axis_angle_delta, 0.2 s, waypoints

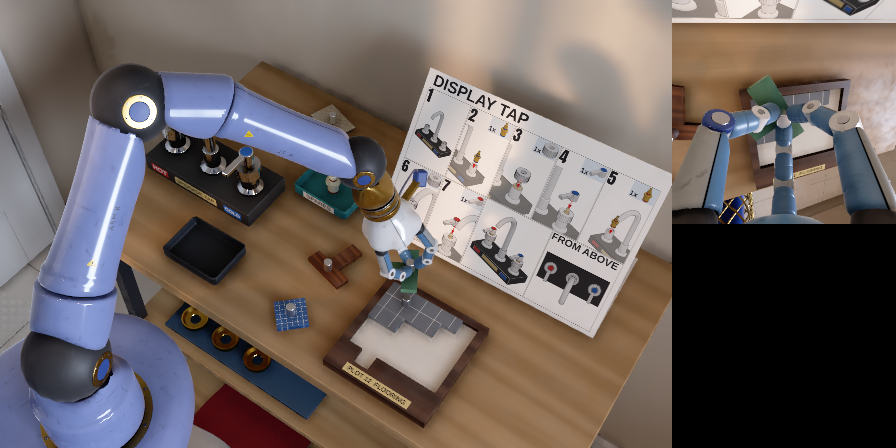R 518 -263 98, 16 -30 -94, -58 -80 16, 9, tips 0 -13 144, 10 6 143, -11 6 144. Base. Camera -199 -572 1212, 51 32 -79, 53 -85 0

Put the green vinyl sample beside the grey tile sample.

position: -1.6 -3.7 -0.4; rotation: 0.03 0.06 -1.00 9.5; gripper: 0.0; thumb: 0.0 1.7 -1.0; index: -2.2 -1.1 -1.6; middle: 2.1 -1.4 -1.6
base: 0.0 0.0 0.0
